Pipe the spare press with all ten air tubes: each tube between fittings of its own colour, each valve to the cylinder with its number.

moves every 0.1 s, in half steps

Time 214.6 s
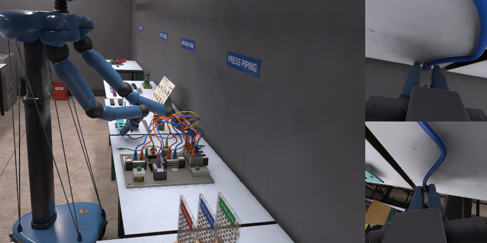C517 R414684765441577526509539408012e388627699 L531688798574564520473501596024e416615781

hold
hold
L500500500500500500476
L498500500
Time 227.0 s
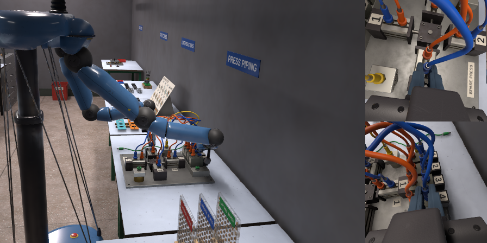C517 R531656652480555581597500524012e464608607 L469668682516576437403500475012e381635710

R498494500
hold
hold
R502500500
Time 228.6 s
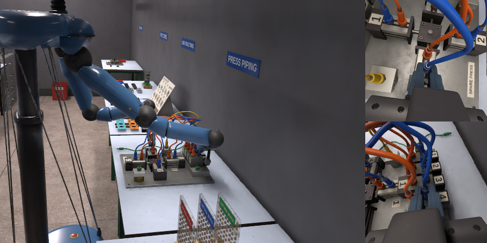C517 R531658652480554581597499525012e466606607 L469668682516576437403500475012e381635710

R502516500496500500500 L500514502
R502524500494500500500 L500522502504500502500
R502532500492500500500 L500530502
R502536498492500500500 L500534502506500504500
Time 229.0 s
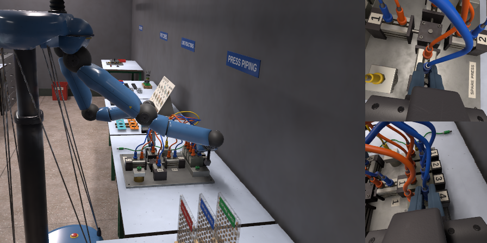C517 R531659653480555581597499525012e467604607 L469669682517576437403502475012e381635710

R502544498490502500500 L500542504508500506500
R502550498 L500548504510500508500
L500540504510500508500
R502542500
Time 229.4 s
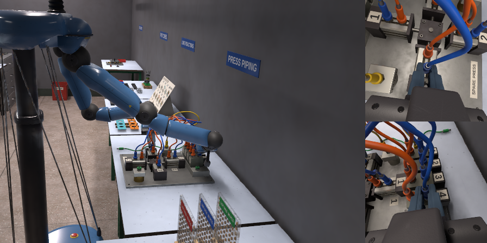C517 R531660652481556581597498524012e468603607 L469670682517576438403502475012e381635710

hold
hold
R502526500494500504500 L500526502504500506500
R502512500498500504500 L500514502502500506500
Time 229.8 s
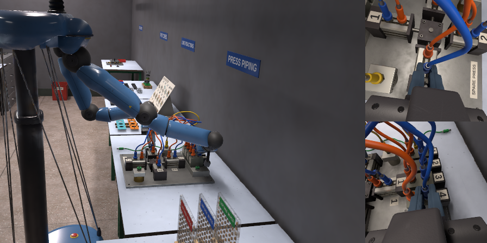C517 R531660652480555581597499524012e467604607 L469670682517576437403501475012e381635710

R502502502500500504500 L500502500500500504500
R502492502500500502500 L500494500498500502500
R500490502 L500492500
hold
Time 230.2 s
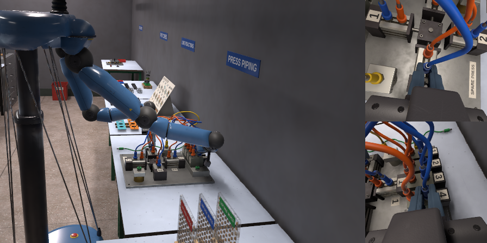C517 R531660652479556580597501525012e465607607 L469670682516576437403499475012e380636710

L498490500
hold
hold
R496496500500500500500 L496498500500500500500
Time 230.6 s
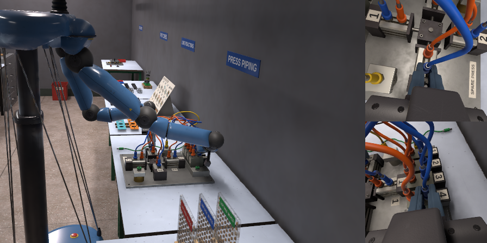C517 R531660652479556580597501525012e465607607 L469670682516576437403499475012e380635710

hold
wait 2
R498498500500500500500 L498498500500500500500
hold
hold
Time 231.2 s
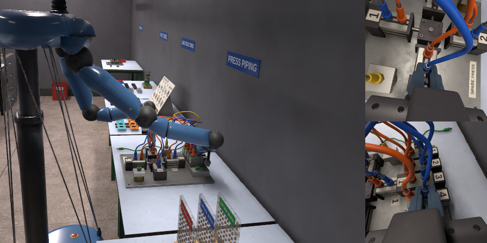C517 R531660652479556580597501525012e465606607 L469670682516577438403499475012e381635710

hold
R498498500500500500512 L498498500500500500512
hold
hold
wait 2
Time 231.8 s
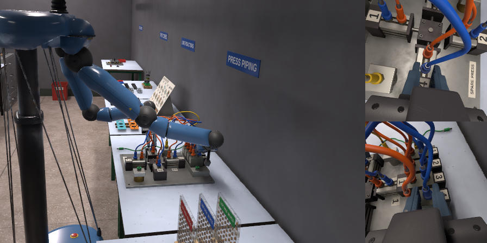C517 R530660652479556580597501525024e465606607 L469670682516577438403500475024e381635710

hold
hold
R505488484504500500500 L497484512496500498500
R512468462506500500500 L493458530
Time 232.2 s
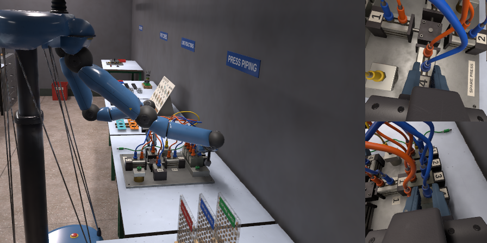C517 R531658650479555581597500525024e466606606 L468667684516575436403500475024e380635711

R519454435 L488448544
R524450413 L486450547
R528446413 L488456546
R529444427498502502500 L494464544
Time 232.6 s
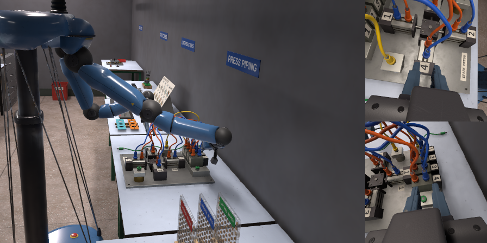C517 R537647632479554582597500524024e471597598 L466657694517575436403500475024e381635714

R531442477494504506500 L504480544502500496500
R532436541492508510500 L516496543504500490500
R526432583489510512500 L522506541507500488500
R520432595489512512500 L524508541507500488500
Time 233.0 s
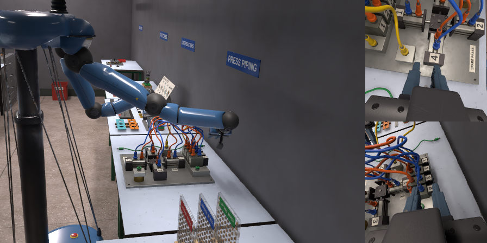C517 R543632642480558579598509518024e475590600 L470656703522576439403508475024e383634717

R512432595491512512500 L522510539507502488500
R504434592493512512500 L523510535509502488500
R496438594495510512500 L523510531511500488500
R488440598495510514500 L521510531511502488500
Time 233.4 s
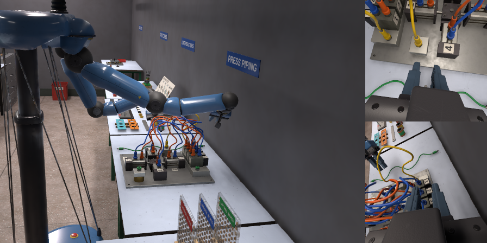C517 R544618663482561577598519508024e475591612 L475658711528578444404518477024e385633719

R480444599495510516500 L519512529511502488500
R472448601493510516500 L519514527511502488500
R462454600493510516500 L521516525511504488500
R456458598493508516500 L521516525513504489500
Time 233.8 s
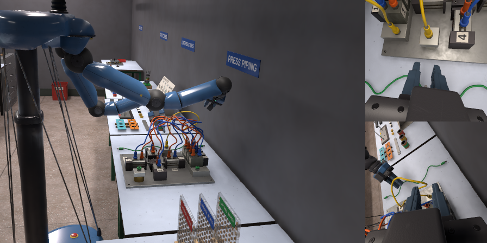C517 R537607685480562576595531500024e474591624 L480662717533579449406528482024e387632720

R450464596493508518500 L519514523513504489500
R444468596493508518500 L519514523513504489500
R438474593491508518500 L519514525513504489500
R434476591489508518500 L517514527515506489500
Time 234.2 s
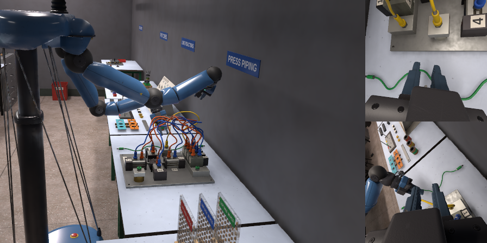C517 R525601707476564573590543491024e470592636 L484665722539581455408538488024e388631721

R430482589489506518500 L517512531515506489500
R426484587489506518500 L518512537513504489500
R422488585487508515500 L518508543513504489500
R420492583485508515500 L516506551515502489500
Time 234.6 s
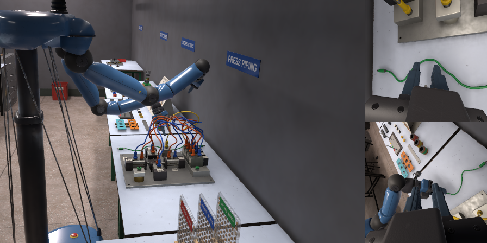C517 R509598727472568568583553482024e464592648 L488667731544581462412546496024e389630723

R416496580485508515500 L515504563515500489500
R415498576485508515500 L513502573513500489500
R413506572481508515500 L510496585513500489500
R409514570479508515500 L508494594515498489500
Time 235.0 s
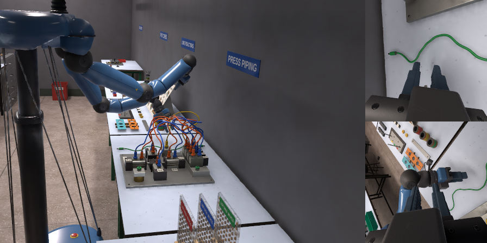C517 R490599744467573560574559469024e456592660 L492668748551580470416554501024e391628728

R409526564477508515500 L504494604517496489500
R409538558473510513500 L497492608519496489500
R422542545476508511500 L496492596516496491500
R441538527482506509500 L497494572512496495500
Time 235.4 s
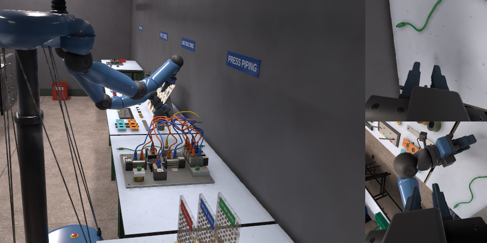C517 R472607756463579549566559454024e447591670 L492666771558579481420560506024e392625735

R468524511488502505500 L496498540508498496500
R488510501496500502500 L499498514
hold
hold
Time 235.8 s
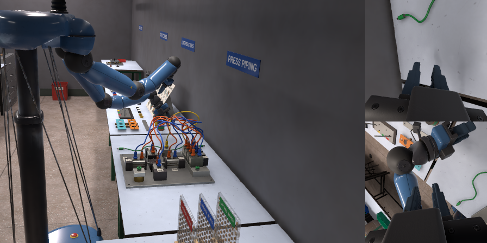C517 R469609757462580546565558451024e445592672 L492666774559579483421561507024e392624737

hold
hold
B500501499
B499504489
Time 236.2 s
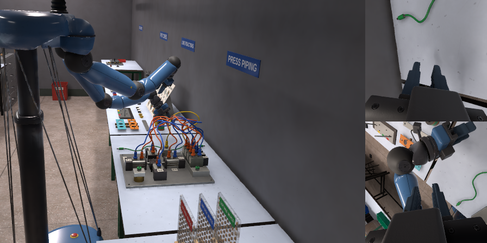C517 R469609756462580546565558451024e445592672 L492666774559579483421561507024e392624737

B498511473
B498518457
B497523445
B497526438
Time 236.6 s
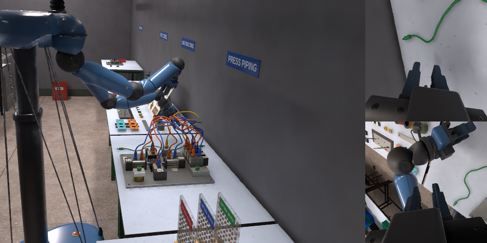C517 R479609746469580551557558442024e443592666 L504666760556579474423561519024e399624738

B497527436
B497525440
B497521449
B498515462
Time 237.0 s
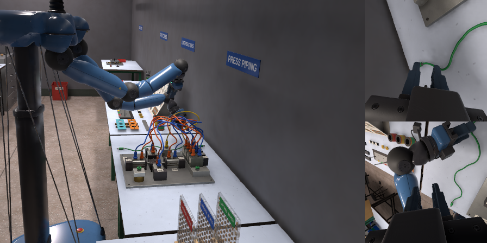C517 R489609733479580556546558433024e439592660 L515666742551579465427561531024e409624738

B499508478
hold
hold
hold
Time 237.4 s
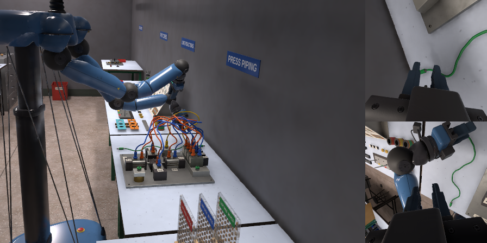C517 R490609730480580556545559432024e438592658 L517666739550579464428561533024e411624738

hold
hold
hold
R479520513492502506500 L505498522504500496500
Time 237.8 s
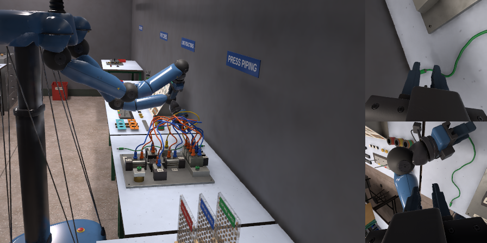C517 R489610730480581556544558432024e438592658 L517666739550579464428561534024e411624738

R459544526485504511500 L510496546508498492500
R445568530479506515500 L515498563512498491500
R435586527473506519500 L517502567518500491500
R429596519469504519500 L519502561520500489500
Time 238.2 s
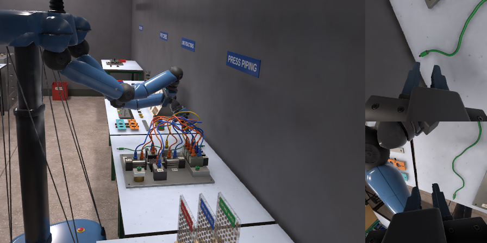C517 R476626737471586542534550420024e433594664 L521666753556578473433562540024e412623741

R430598507469502517500 L520504549520500489500
R430596495471502517500 L516506539520502491500
R430596487471502515500 L517506533520502493500
R429594479469502515500 L517506527520502493500
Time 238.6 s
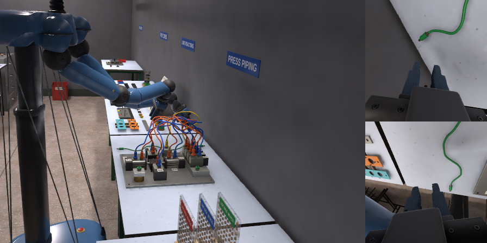C517 R461648736460589522527534410024e427598668 L525668761561577484438560550024e414621743

R427594473469500515500 L515508523520504493500
R427590469469500513500 L515508517520504493500
R426588463470500511500 L515508513520504493500
R426584455470498511500 L514506511522506493500
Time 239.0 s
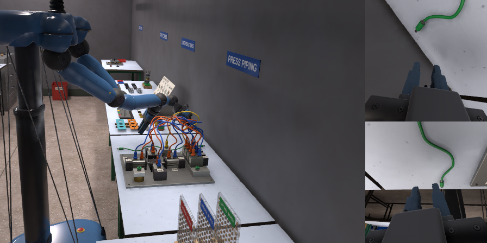C517 R444669728451587501525515404024e420602670 L529670765565575494443554562024e415621742

R428578451470496511500 L514504507520506495500
R442560457476498507500 L512504505516506495500
R459540468484498505500 L508502504512504497500
R479520483492498504500 L504502502506502498500
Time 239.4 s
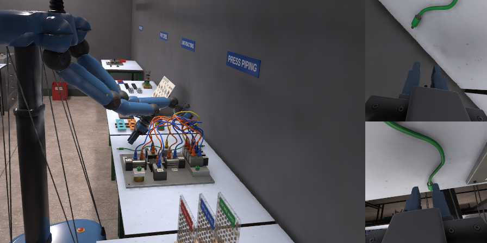C517 R432681720446583486526501403024e416606670 L531671766568574500447549570024e416620741

R494504496
hold
hold
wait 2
L500498496
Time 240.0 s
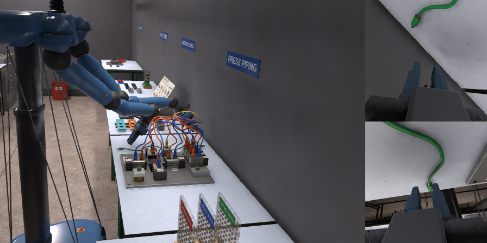C517 R432681720446583486526500403024e415606670 L531671766568574500447549570024e416620741

R500500500
hold
L498500500
hold
R496500498
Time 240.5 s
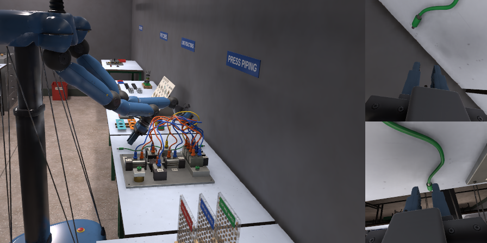C517 R432681720446583486526500403024e416606671 L531671766568574500447549570024e416620741

R482510493
R467522485498502500500
R461526482
R461522482
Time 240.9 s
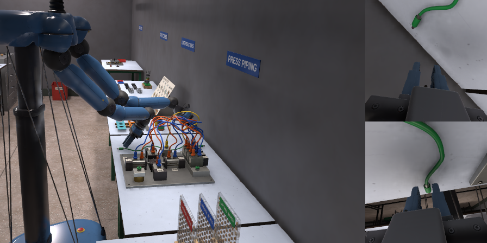C517 R425685717446583486525500403024e410614666 L531671766568574500447549570024e416620741

R470518489
R484516495
R494510498
R496506498
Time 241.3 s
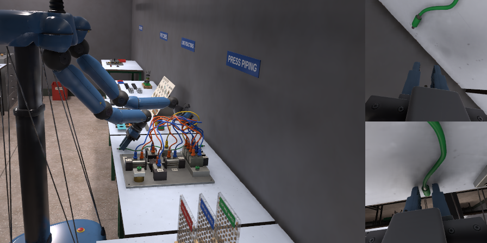C517 R422688716446583485525500403024e407617664 L531671766568574500447549570024e416620741

R496502500
hold
hold
R498502498500500500476
hold
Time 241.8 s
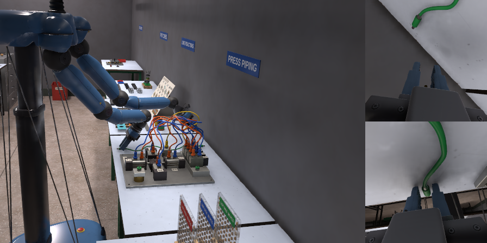C517 R422688716446583486525500403024e407618663 L531671766568574500447549570024e416620741

hold
hold
hold
hold
R502498500
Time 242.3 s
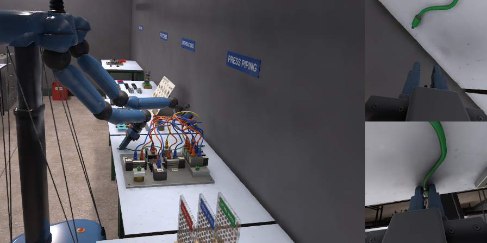C517 R422688716446583486525500403012e407618663 L531671766568574500447549570024e416620741

R520486507502502500500 L500500498502500500500
R537472518508502500500 L502502494504502500500
R531474527526504505500 L507510476518508499500
R511484528546504510500 L512518454534514497500
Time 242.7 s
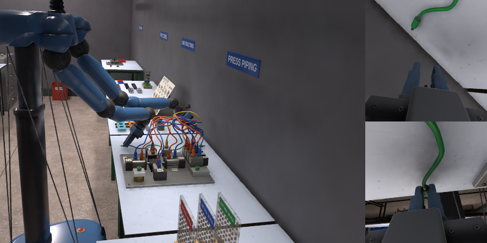C517 R427684720444583495523509403012e410616664 L532672764568573503450544574024e416621739

R490494504553500514500 L517528433552524496500
R477498481551496516500 L519530421564534495500
R477502471538496512500 L519528437556534496500
R483502475524498507500 L518524461542528498500
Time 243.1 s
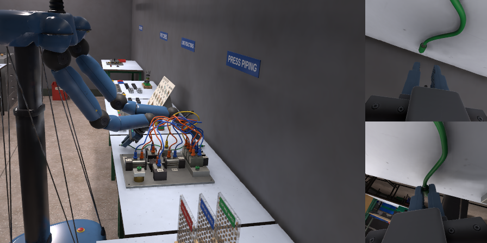C517 R424684717437574522522545413012e405626650 L536678749573567516470510595024e415622730

R489500487512498505500 L513514485522516499500
hold
R500500502
hold
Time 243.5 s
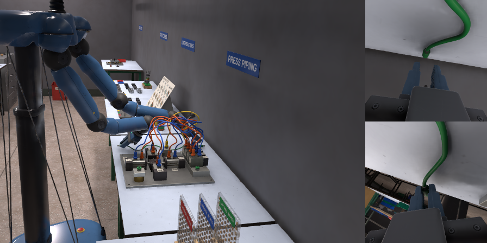C517 R423684716435572526522550416012e403628647 L537680747574565518477500597024e417621729

hold
L504510498
L510522498
L512524499
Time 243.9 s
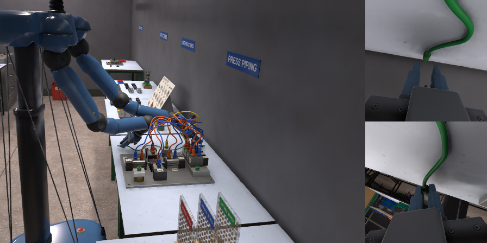C517 R423684716435572526522550416012e403628647 L538683747574564518477500597024e419620729

L512524501502498498500
L510520500
L506512498500500500500
L504506500
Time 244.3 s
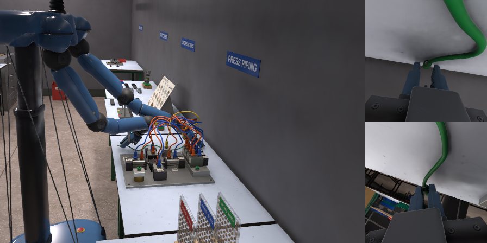C517 R423684716435572526522550416012e403628647 L541687747575564519476500597024e425614729

L502506500
hold
hold
hold
L500500500500500500476
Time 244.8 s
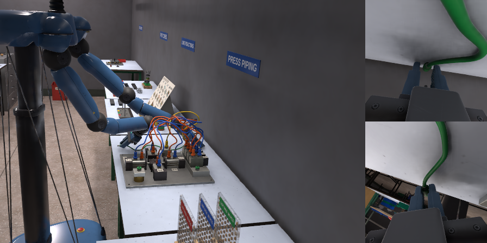C517 R423684716435572526522550416012e403628647 L541688747575564519476500597024e427612729

hold
hold
hold
hold
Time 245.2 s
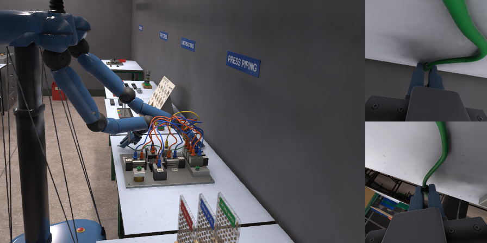C517 R423684716435572526522550416012e403628647 L541688746575564518476500597012e427612729

hold
R504494500504500498500 L496490500494498500500
R510484500508502496500 L488470493486492497500
R518458499520504491500 L481456481466482495500
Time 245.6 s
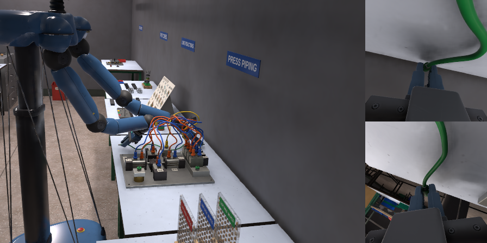C517 R425681716437572530522553418012e403629646 L539684746574565516472508595012e422617729

R528422493537504482500 L475452467442472492500
R535398487545504476500 L472444459428468491500
R535388481545504474500 L468434459428470491500
R535388479541502474500 L462424464434474495500
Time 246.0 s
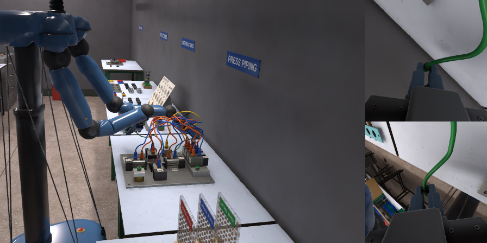C517 R432659713453569555532571438012e397634636 L532671737576565500453555570011e410626729

R537390480539500474500 L453414470440480497500
R541392480537500474500 L445406476448484500500
R543400476535500475500 L439404481456488502500
R547406474531500475500 L435406483462490504500
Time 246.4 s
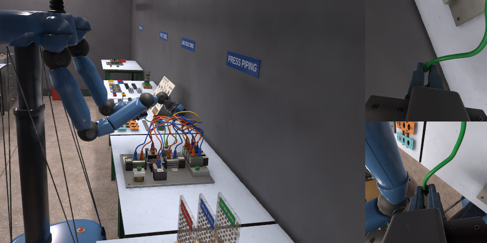C517 R441636707466560572548577458012e397635631 L519650732576563484446575539012e399632729

R549412472529500473500 L431408479466494507500
R549418470527500473500 L429410475470496507500
R549424468525498473500 L427414473472498507500
R550428462523498473500 L423418465472500507500
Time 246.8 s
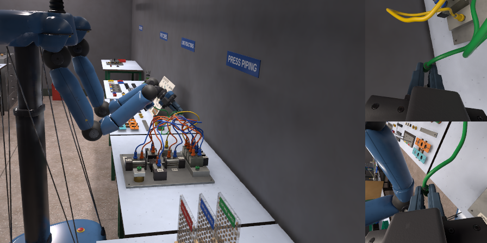C517 R452618700477551583564572473012e403633629 L503630726574562472441579519012e392635729

R550432456521498471500 L422424455472504509500
R548436452519498469500 L422430443474508511500
R544444448517498469500 L423436433474512511500
R545452442517498467500 L423444425473516513500
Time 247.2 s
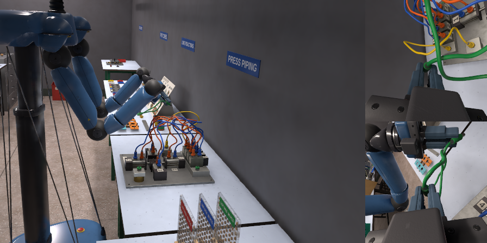C517 R463605689487543589580558484012e409631625 L485616713566560455436577507012e389636729

R545460440515496467500 L424454417473520515500
R545472438512496464500 L422464411473522517500
R547486438510498464500 L420474406471522521500
R544496444507498468500 L430486415475520521500
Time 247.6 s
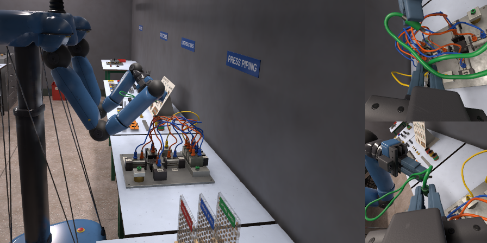C517 R473599675495537593593535491012e414629618 L467609694550557435427568503012e387637727

R538504456503500476500 L447496436481516519500
R525506473501500486500 L468500461487510513500
R512504491500500494500 L487500483
L498500498498500502500
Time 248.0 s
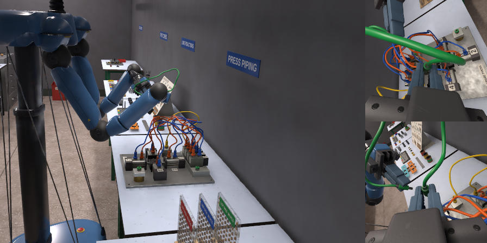C517 R477600669498537593596526491012e415628615 L460608686541556428422562503012e385637725

hold
hold
hold
hold
